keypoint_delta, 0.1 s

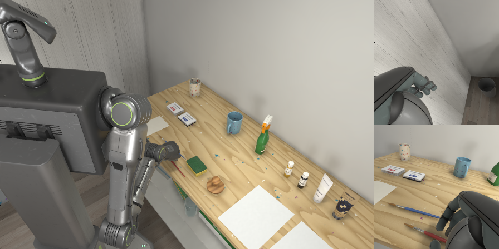R -104 1076 949, -25 91 33, 80 0 60, 9, tips 21 36 128, 21 75 130, 7 52 89, -11 48 79, -26 46 70. L -786 489 1144, 0 100 0, -13 0 -99, 114, tips 18 13 147, 25 -124 148, 5 -124 149, -15 -125 145, -33 -123 122. Camera 2015, 0 68 74, 100 -1 0

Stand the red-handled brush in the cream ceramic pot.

R503505500497501498504501503t500499500i500500499m500500500r500500500l500500500 L500500500500500500501500500
